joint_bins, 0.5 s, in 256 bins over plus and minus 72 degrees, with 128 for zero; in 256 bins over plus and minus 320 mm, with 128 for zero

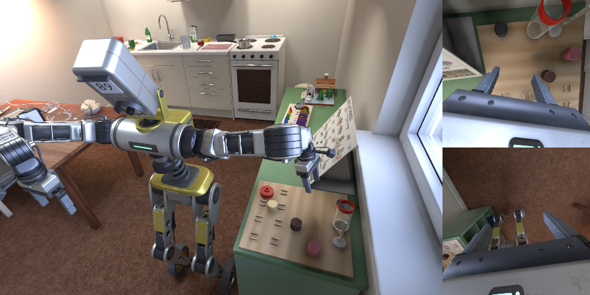R joints 116 44 -91 112 -66 98 -111, 374 -155 305, 0 0 -100, 0 -100 0, 110. L joints -42 124 -110 119 -85 -65 -114, -82 573 139, 10 28 -96, 95 -32 0, 68. Torso joints 431. Base. Camera 642 536 831, -74 -33 -59, -34 93 -10

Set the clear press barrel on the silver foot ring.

128 128 128 128 128 128 128 255 128 128 128 128 128 128 128 158 128 143 128 128
